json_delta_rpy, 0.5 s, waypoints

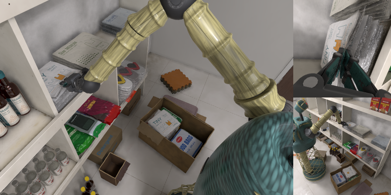R 950 -35 1055, 85 -3 -52, -53 -7 -85, 2. Camera 273 350 1782, 31 -57 -76, -83 -55 8

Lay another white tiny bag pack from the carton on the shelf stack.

{"arm": {"position": {"x": -1.3, "y": -0.2, "z": 6.9}, "rotation": {"roll": 0.1, "pitch": 0.1, "yaw": 0.1}, "grip": 0.25}}
